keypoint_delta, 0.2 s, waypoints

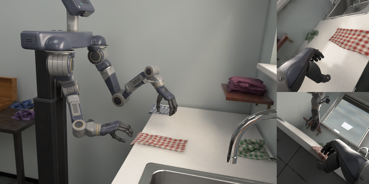R -33 531 1127, 76 65 7, 64 -76 6, 37, tips 15 21 124, 21 73 125, 4 73 125, -13 73 122, -28 76 109. L 165 440 1274, 0 100 0, -77 0 64, 65, tips 15 -7 125, 21 -86 125, 4 -86 125, -13 -87 122, -28 -89 109. Base. Camera 1442, 1 25 97, 100 -5 0

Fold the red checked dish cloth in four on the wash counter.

R508500499498504500503497500t500499500i500500500m500500500r500500500l500500500 L500500500503500497497500503t500499500i500500500m500500500r500500500l500500500
